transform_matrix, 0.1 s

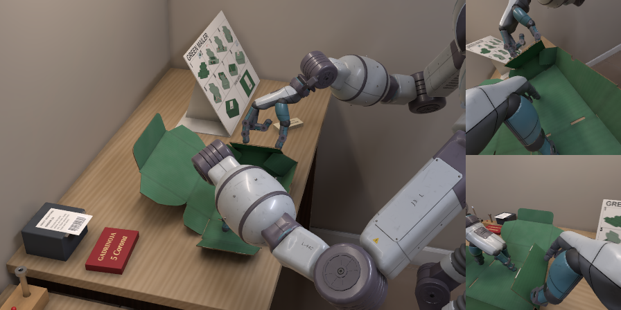R 617 -110 119, 5 47 -88, 100 -2 5, 49, tips 23 11 153, 22 105 155, 8 55 93. L 656 89 17, 1 0 -100, -8 100 0, 86, tips 21 14 151, 21 -130 152, 8 -54 93. Base. Camera 326 1342 1028, 21 -81 -54, -97 -26 1
right matrix: -0.005 0.999 0.049 0.617 0.884 -0.019 0.468 -0.110 0.468 0.046 -0.882 0.119; gripper: 0.049; thumb: 0.023 0.011 0.153; index: 0.022 0.105 0.155; middle: 0.008 0.055 0.093
left matrix: -0.997 -0.081 0.005 0.656 -0.081 0.997 0.002 0.089 -0.005 0.002 -1.000 0.017; gripper: 0.086; thumb: 0.021 0.014 0.151; index: 0.021 -0.130 0.152; middle: 0.008 -0.054 0.093
base: 0.000 0.000 0.000

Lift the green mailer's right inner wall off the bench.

right matrix: -0.002 0.999 0.049 0.622 0.884 -0.021 0.467 -0.115 0.467 0.044 -0.883 0.147; gripper: 0.048; thumb: 0.022 0.011 0.153; index: 0.021 0.105 0.155; middle: 0.009 0.054 0.092
left matrix: -0.998 -0.063 0.000 0.658 -0.063 0.998 0.002 0.094 -0.001 0.002 -1.000 -0.005; gripper: 0.071; thumb: 0.013 0.004 0.152; index: 0.022 -0.109 0.157
